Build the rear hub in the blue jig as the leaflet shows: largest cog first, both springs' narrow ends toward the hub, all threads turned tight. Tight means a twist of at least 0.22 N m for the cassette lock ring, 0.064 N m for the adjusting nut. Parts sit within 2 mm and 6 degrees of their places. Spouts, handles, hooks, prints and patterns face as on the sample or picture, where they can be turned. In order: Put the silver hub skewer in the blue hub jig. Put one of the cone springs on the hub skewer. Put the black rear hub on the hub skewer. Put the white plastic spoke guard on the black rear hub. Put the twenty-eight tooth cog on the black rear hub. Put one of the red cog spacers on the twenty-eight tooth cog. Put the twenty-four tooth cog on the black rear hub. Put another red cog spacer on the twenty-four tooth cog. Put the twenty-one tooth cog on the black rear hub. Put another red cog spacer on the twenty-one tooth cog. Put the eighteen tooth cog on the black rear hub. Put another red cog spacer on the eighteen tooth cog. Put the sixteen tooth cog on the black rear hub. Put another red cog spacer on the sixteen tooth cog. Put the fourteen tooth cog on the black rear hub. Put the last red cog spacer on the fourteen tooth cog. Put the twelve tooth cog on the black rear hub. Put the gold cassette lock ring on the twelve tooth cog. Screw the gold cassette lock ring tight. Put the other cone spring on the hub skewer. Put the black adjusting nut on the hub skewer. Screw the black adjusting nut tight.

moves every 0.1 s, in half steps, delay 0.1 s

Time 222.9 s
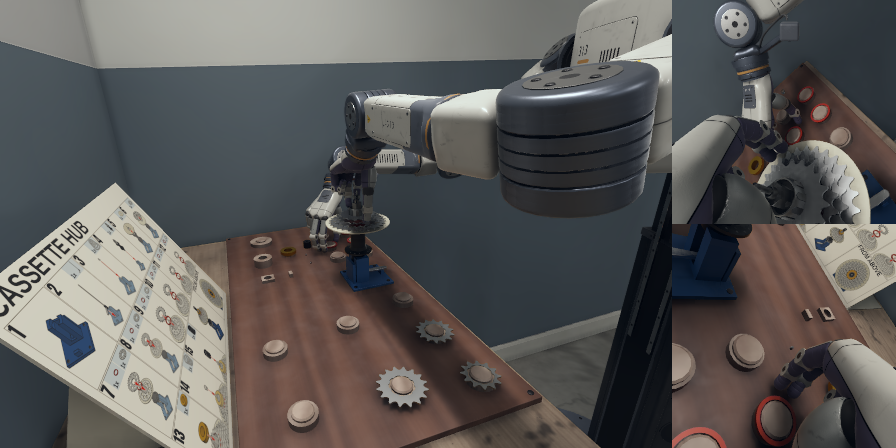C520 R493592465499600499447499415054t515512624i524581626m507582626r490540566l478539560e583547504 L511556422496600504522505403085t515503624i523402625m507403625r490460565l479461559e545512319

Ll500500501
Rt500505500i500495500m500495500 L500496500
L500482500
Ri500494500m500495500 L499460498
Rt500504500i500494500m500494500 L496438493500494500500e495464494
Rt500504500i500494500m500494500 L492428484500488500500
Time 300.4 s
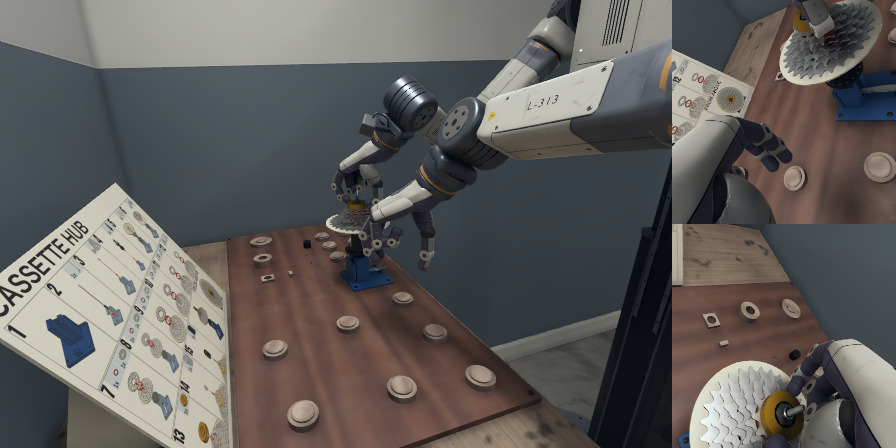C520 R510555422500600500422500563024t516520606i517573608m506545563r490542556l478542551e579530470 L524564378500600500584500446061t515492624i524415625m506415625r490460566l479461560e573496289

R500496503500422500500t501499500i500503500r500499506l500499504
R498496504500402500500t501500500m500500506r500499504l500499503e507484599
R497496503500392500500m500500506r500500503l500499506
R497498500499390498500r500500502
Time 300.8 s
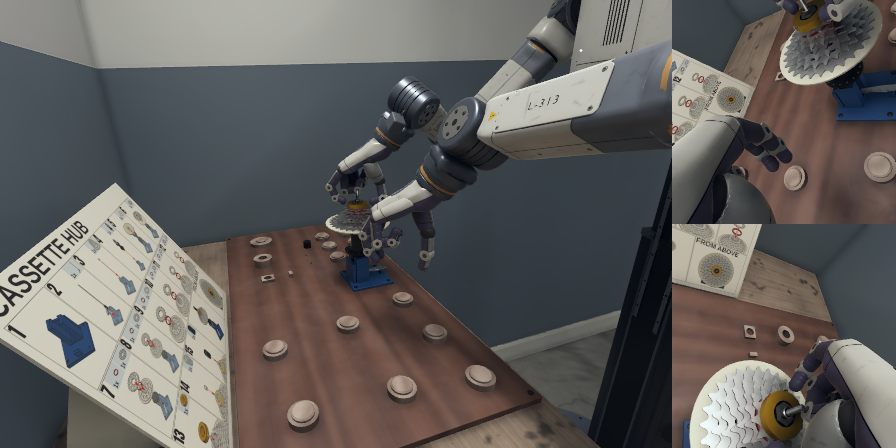C520 R510555422500600500402500520030t516516607i516578608m506544569r490540561l478540554e580529483 L524564378500600500584500446061t515492624i524415625m506415625r490460566l479461560e573496289

R499498498497390500500i500499500r500500502
R499498498497392500500r500500502
R496498498497394500500r500500502
R496498498497396500500r500500502
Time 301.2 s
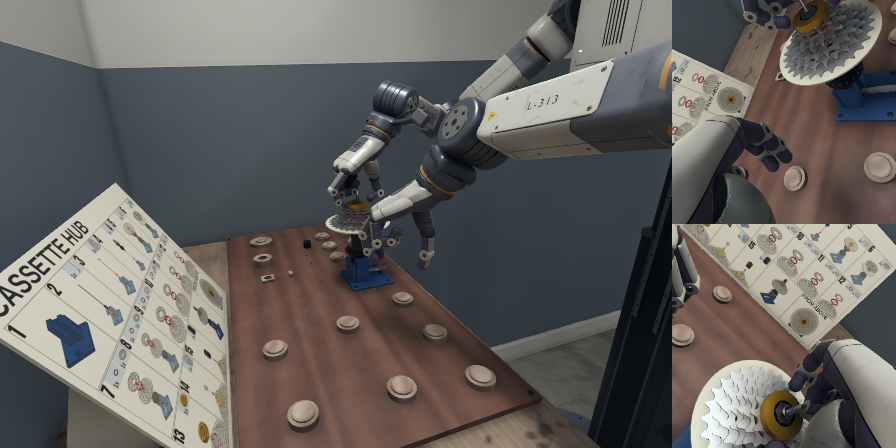C520 R510555422500600501415501447029t516516607i516577608m506544574r490540564l478539559e579521499 L524564378500600500584500446061t515492624i524415625m506415625r490460566l479461560e573496289

R496498498497400500500
R499500498498400501500
R500500497500398500500m500500501
R500500497500396500500
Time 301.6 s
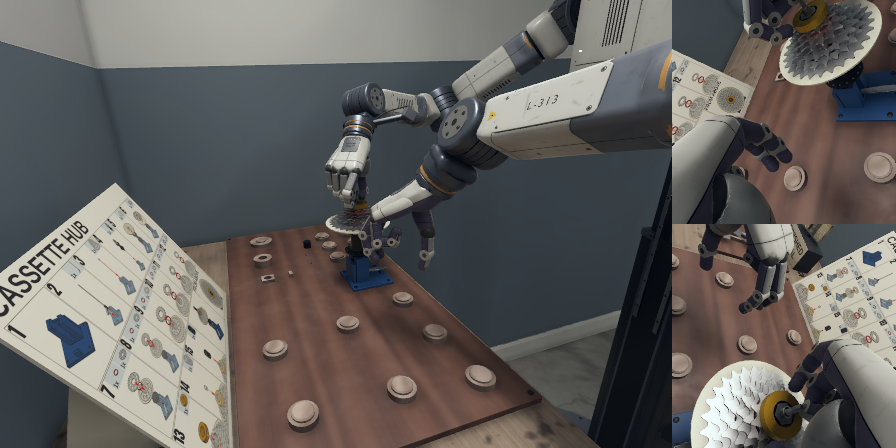C520 R510555422500600501470501405029t516516607i516577608m506544574r490540566l478539559e573512501 L524564378500600500584500446061t515492624i524415625m506415625r490460566l479461560e573496289

R499500496499392498500
R500502497499394498500
R500502497500408500500
R502502499500428500500
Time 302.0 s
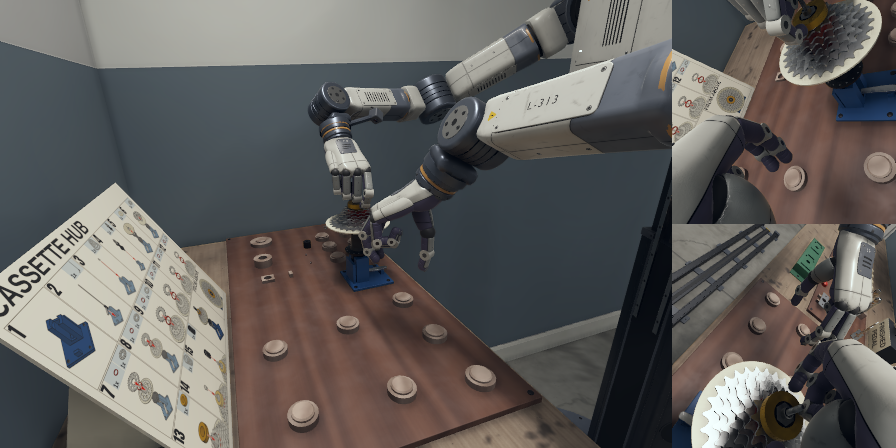C520 R510555421500600500541500409029t516516607i516577608m506544574r490540566l478539559e562506487 L524564378500600500584500446061t515492624i524415625m506415625r490460566l479461560e573496289

R500502500500458500500
hold
hold
hold
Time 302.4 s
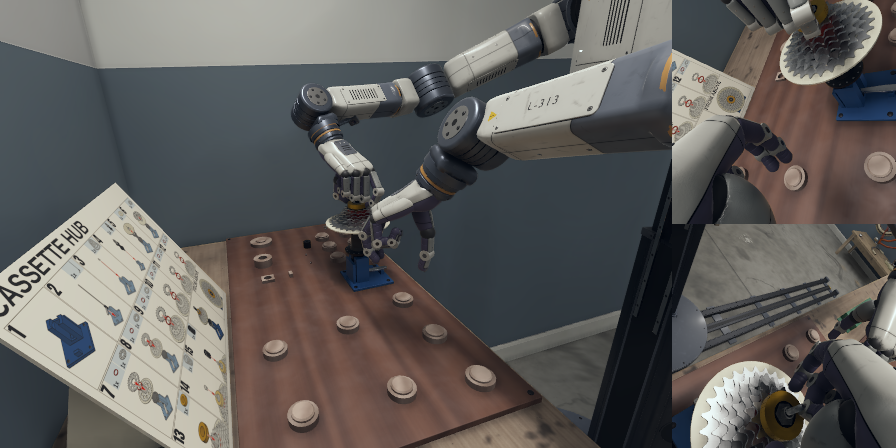C520 R510555421500600500569500428029t516516607i516577608m506544574r490540566l478539559e558501478 L524564378500600500584500446061t515492624i524415625m506415625r490460566l479461560e573496289

R500500500
Rt500505500i500495500
hold
Rt501505500i501495500
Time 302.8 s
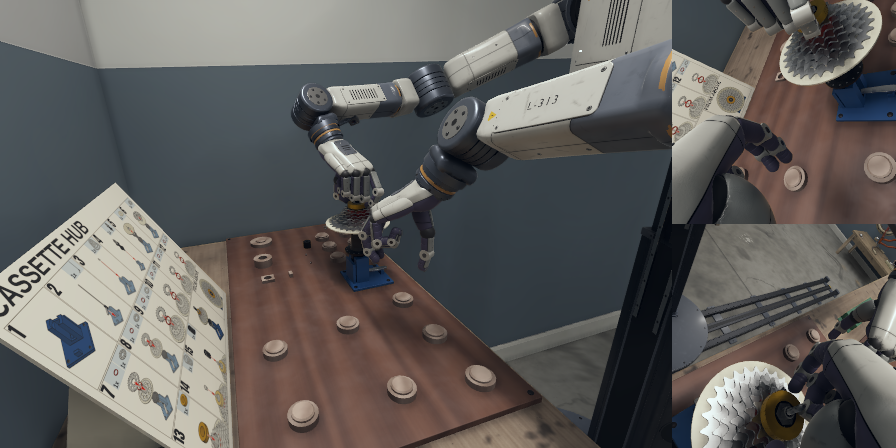C520 R510555421500600500569500427026t516518607i516575608m506544574r490540566l478539559e558501478 L524564378500600500584500446061t515492624i524415625m506415625r490460566l479461560e573496289

Ri501495500
R500500500500504500500t500498499i500499499
R500500500500524500500t500501499i500497499m500499499r500500499l501500499
R500500503500550500500t500504499i501495498m500500497r500500497l501500497
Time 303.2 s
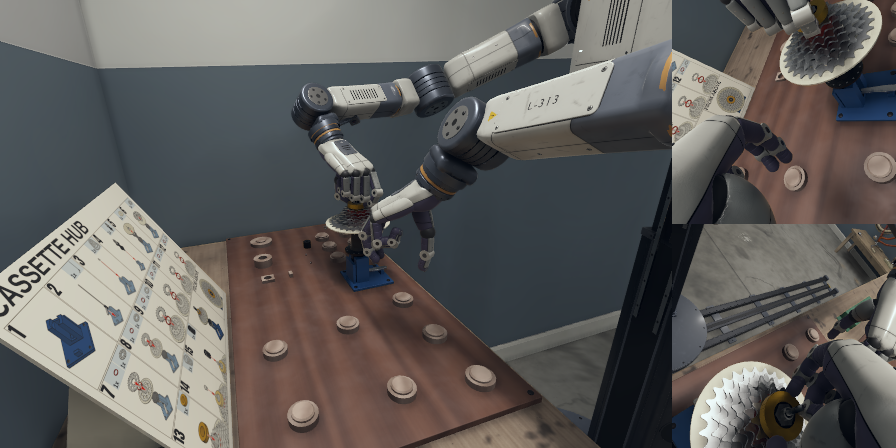C520 R510555421500600500567500426023t516520607i517572608m506544574r490540566l478539559e558502478 L524564378500600500584500446061t515492624i524415625m506415625r490460566l479461560e573496289

R498500504500580500500t501506499i501494498e537532579
R500500503500598500500t501504499i500496499m500500497r500500497
R501500504500608500500t501504499i500496499m500500497r500500497l501501497
R500500503498606501500m500500497
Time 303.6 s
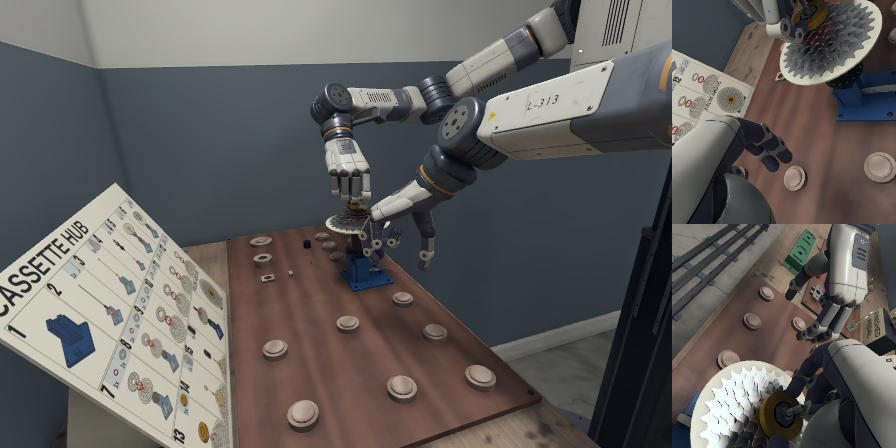C520 R509555421500600501517501402020t516522606i517570607m506544571r490540562l479539556e564507491 L524564378500600500584500446061t515492624i524415625m506415625r490460566l479461560e573496289

R500502503498604501500t502506499i501493499m500500497r500500497
R501502502498600501500i501493498m500500497r500501497l500500498
R501502502498600501500m500500497l500500498
R501502502500600500500m500500497r500501498
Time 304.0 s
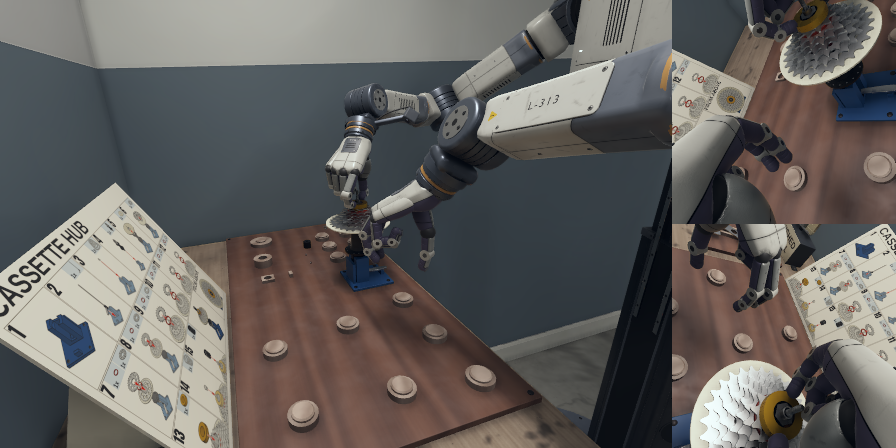C520 R510555422500600500449500414020t516522607i517570608m506544567r491540559l479540553e574513503 L524564378500600500584500446061t515492624i524415625m506415625r490460566l479461560e573496289

R501502502500602500500
R501502502500608500500m500501497r499501499l500501499
R503502500500610500500
R503504500500612500500
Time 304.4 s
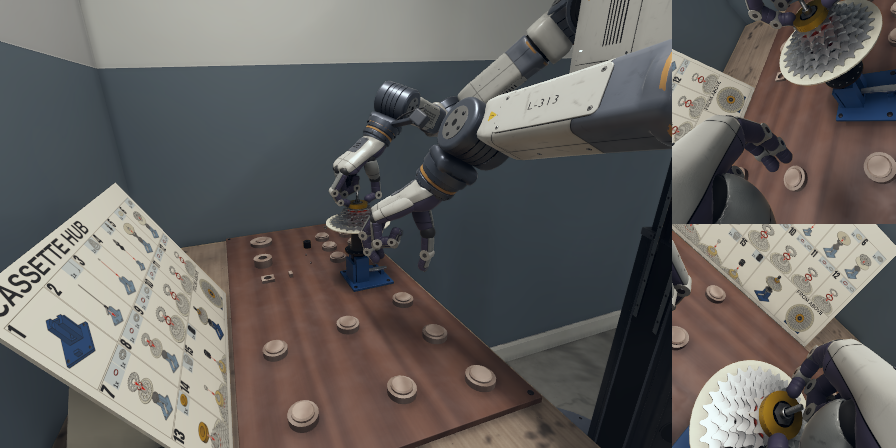C520 R510555422500600499405500469020t516522607i517570607m506545564r490541557l479540552e579521499 L524564378500600500584500446061t515492624i524415625m506415625r490460566l479461560e573496289

R502504499502610499500t501506498r500501499l500501499
R502504499502608499500
R503504497503592500500e487512407
R502504499503574500500
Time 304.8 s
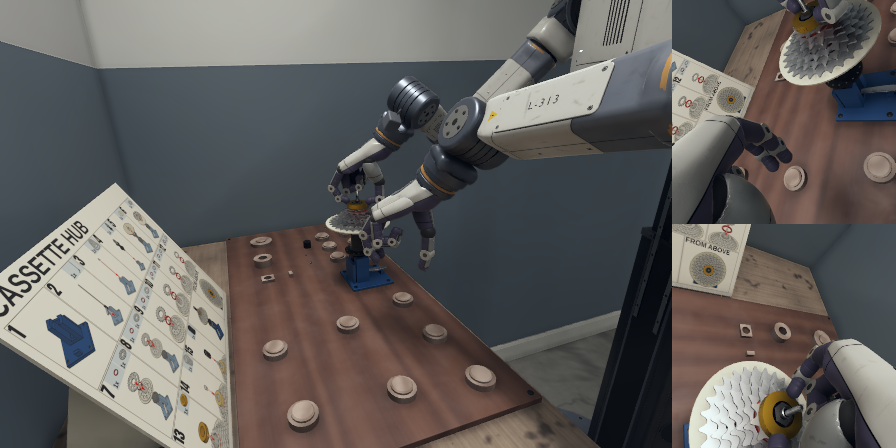C520 R510555422500600498409500541020t516522607i517570607m506545563r490542556l478541551e579528481 L524564378500600500584500446061t515492624i524415625m506415625r490460566l479461560e573496289

R502504499502544499500
hold
hold
hold
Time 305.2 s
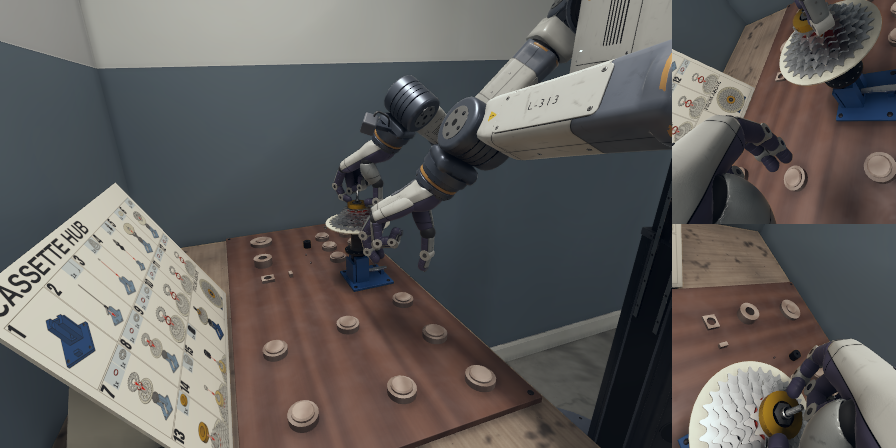C520 R510555422499600499423500564020t516522607i517570607m506545563r490542556l478542551e578529472 L524564378500600500584500446061t515492624i524415625m506415625r490460566l479461560e573496289

Rt501503499i501497499
Rt499500500i500499500
Rt500498500i500502500
R500504500502496499500t499495500i499504500
R500502500502474499500t498493501i499507500m500499503r500499502l500499501
R500500500502448499500t500496500i499506500m500499507r500497503l501497503
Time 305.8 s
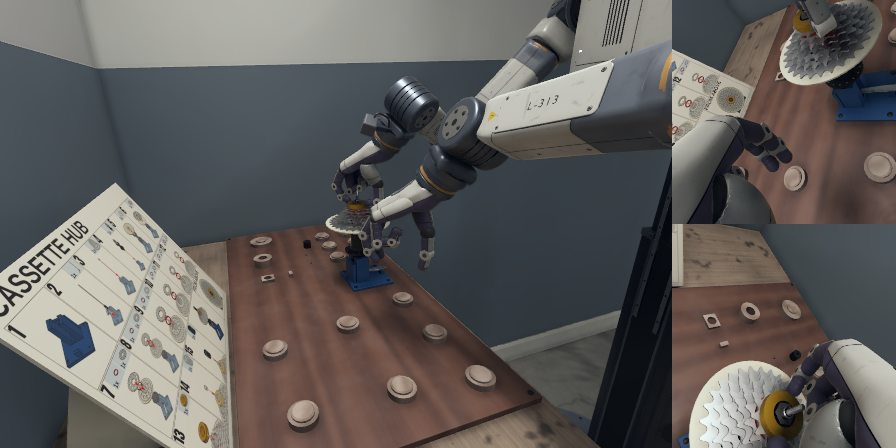C520 R510555422499600499421500562025t515519607i517573607m506545563r490542556l478541551e578529472 L524564378500600500584500446061t515492624i524415625m506415625r490460566l479461560e573496289

R498496501502420499500m500498507r500499506l500498505e505488581
R498496501500402500500i500501500m500499507
R497496503499392498500m500500505r500499503l500500502
R498498501499390498500r500500502l500501503e503462594
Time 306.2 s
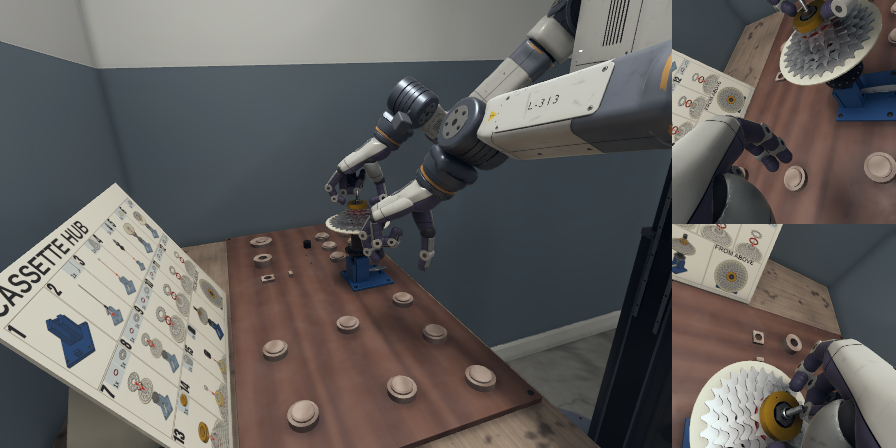C520 R510555422500600500400500510029t516516607i516578607m506543571r490540562l478539556e579527485 L524564378500600500584500446061t515492624i524415625m506415625r490460566l479461560e573496289

R497498500500390500500r500500502
R497498497497392500500m500500501r500500502l501500502
R496498498497394500500r500500502l501500501
R497498500497398500500r500500502
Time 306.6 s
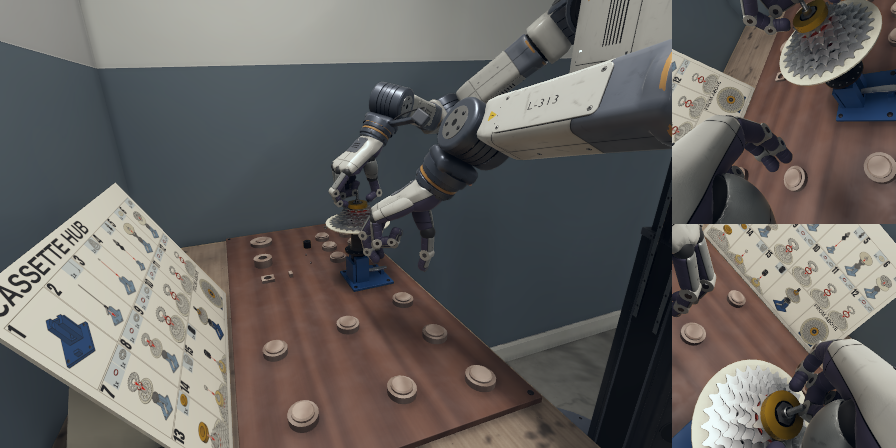C520 R510555422500600501421501438029t516516607i516578607m506543574r490540564l478540558e578519501 L524564378500600500584500446061t515492624i524415625m506415625r490460566l479461560e573496289

R499500498497400500500l500500501
R497498497499398498500
R499500496500398500500
R499500496500394500500
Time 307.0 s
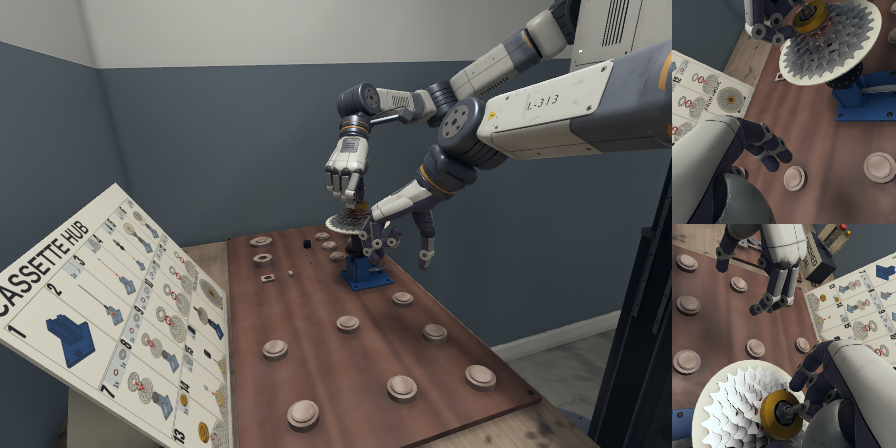C520 R510555421500600501480501402029t516516607i516578607m506543574r490540566l478540559e572510502 L524564378500600500584500446061t515492624i524415625m506415625r490460566l479461560e573496289

R500502497499392498500
R500500497499392498500
R502502499498406501500
R502502499500426500500
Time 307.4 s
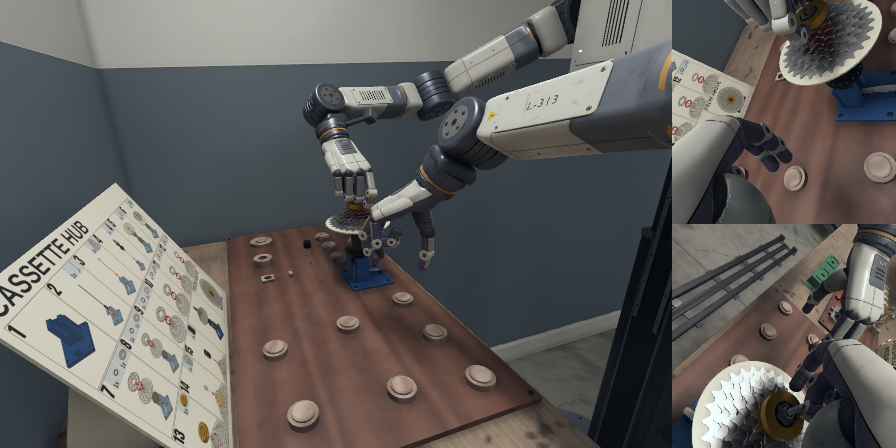C520 R510555421500600500551500414029t516516607i516578607m506543574r490540566l478540559e562504487 L524564378500600500584500446061t515492624i524415625m506415625r490460566l479461560e573496289

R500502500500458500500
hold
R500500503501498502500
hold
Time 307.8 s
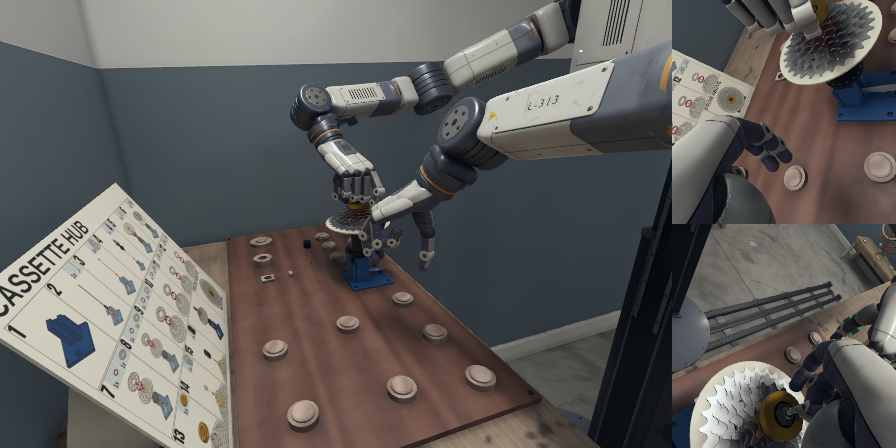C520 R510555421500600500571500430029t516516607i516578607m506543574r490540566l478540559e557500477 L524564378500600500584500446061t515492624i524415625m506415625r490460566l479461560e573496289

hold
Rt501505499i501495500
hold
Rt501505500i501495500
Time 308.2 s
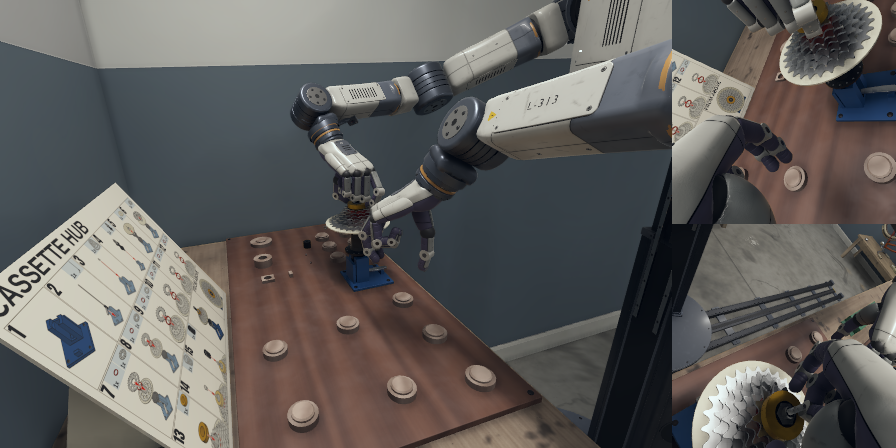C520 R510555421500600500571500430026t516518606i517575607m506543574r490540566l478540559e557500477 L524564378500600500584500446061t515492624i524415625m506415625r490460566l479461560e573496289

R500500500500504500500t500503500i500495500
R500500500500526500500i500495500
R500500500500552500500i499500500
R500500503500580500500t500499500i500499500e535532580
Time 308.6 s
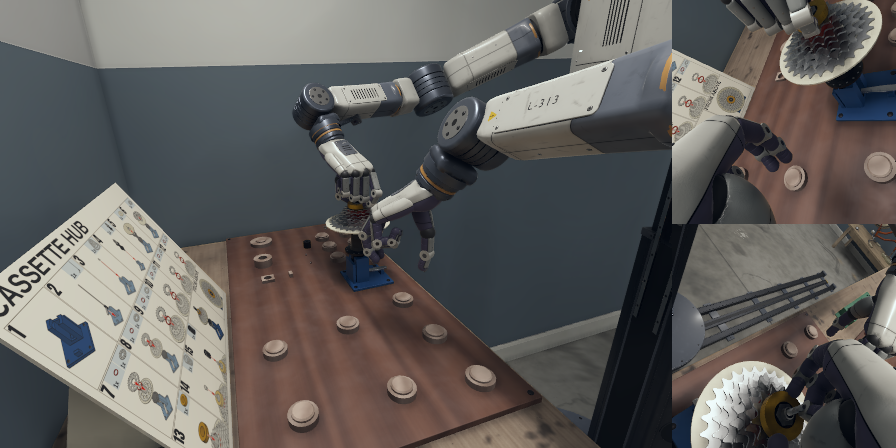C520 R510555421500600501563501422020t516522606i517570608m506543574r490540566l478540559e558501479 L524564378500600500584500446061t515492624i524415625m506415625r490460566l479461560e573496289

R500500503500598500500t501501500i501497499m500500498r500500498l501500499
R500500503498606501500t501504499i501494498m500500497r500500497l501500497
R498500501498608501500m500500497
R500500503497604500500t501506499i501492498m500500497r500500497l500500497
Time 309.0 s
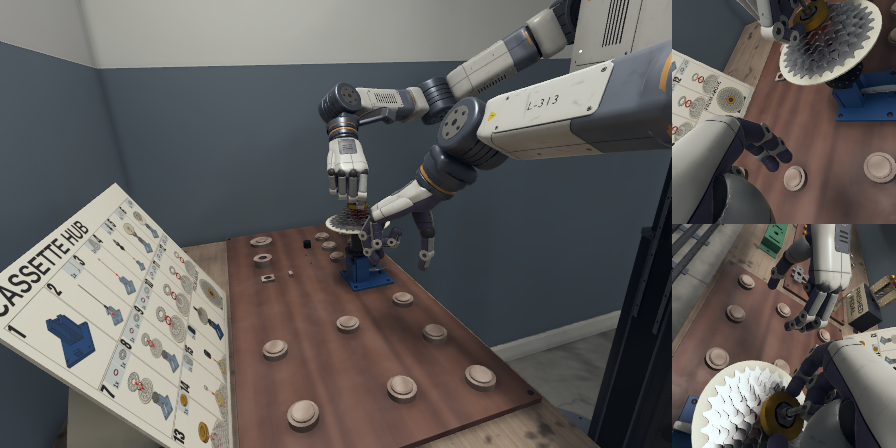C520 R510555421500600501501501400020t516522606i517571608m506543572r490540564l479540558e567508495 L524564378500600500584500446061t515492624i524415625m506415625r490460566l479461560e573496289

R500500503497600500500m500500497r500500497
R500502503498600501500m500500497l500500498
R501502502500600500500i501492497m500500497r500500497l501501498
R501502502500602500500t500506498m500500497l501501498
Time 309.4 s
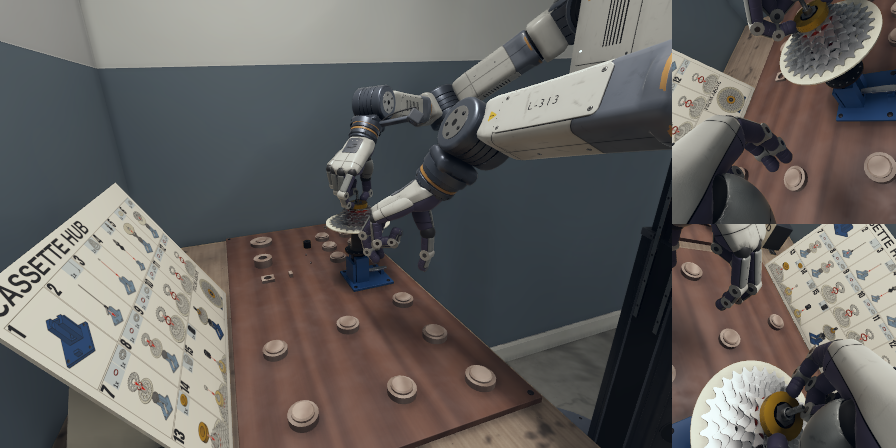C520 R510555422500600500436500423020t517522607i517571608m506543568r490540561l479540555e575513504 L524564378500600500584500446061t515492624i524415625m506415625r490460566l479461560e573496289

R501502502500606500500
R501502502500610500500m500500497r500501498l500500498
R503502500500612500500
R503502500500612500500
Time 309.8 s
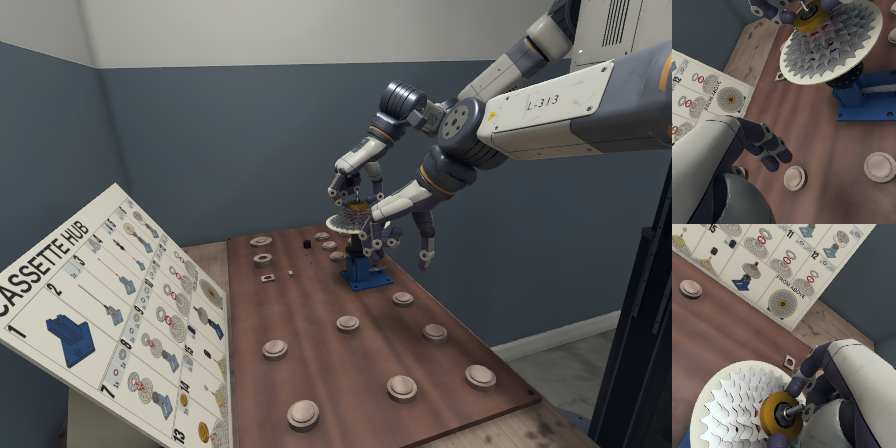C520 R510555422500600499401500486020t517522607i517571608m506543565r491540558l479541553e578521497 L524564378500600500584500446061t515492624i524415625m506415625r490460566l479461560e573496289

R502502499502610499500m500501499r499501499l500501499e489524397
R502502499502594499500
R502502499502576499500
R503502500502544499500m500501499r500501499
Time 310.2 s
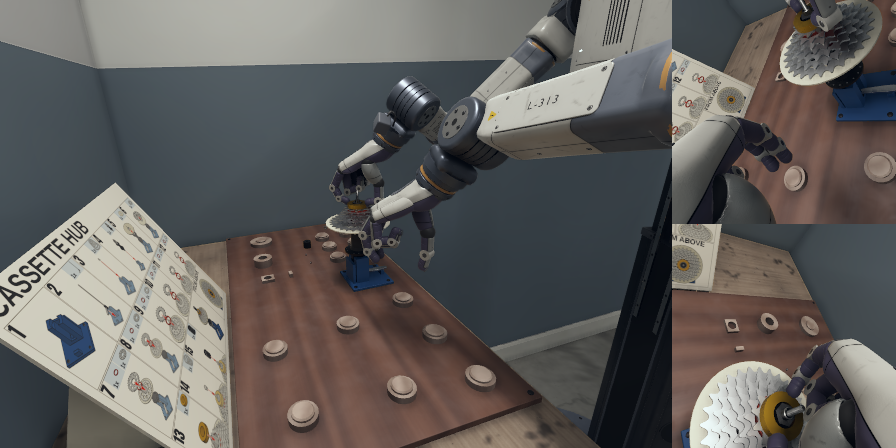C520 R510555422499600499415500553021t517522607i517571608m506544563r490541557l479541551e577527478 L524564378500600500584500446061t515492624i524415625m506415625r490460566l479461560e573496289

hold
hold
hold
R500502500502500499500t500503499i501496498
